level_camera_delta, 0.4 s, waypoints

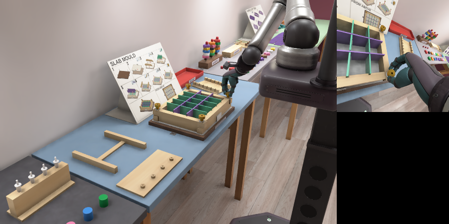R 286 577 1404, 0 100 0, -41 0 91, 17, tips 14 31 124, 24 62 125, 6 63 125, -10 43 56, -22 41 51. Base. Camera 1524, 0 44 90, 100 -1 0

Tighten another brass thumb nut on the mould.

R500500500500515500484t507533486i498485494m500485493r500499500l500500500 B500500500
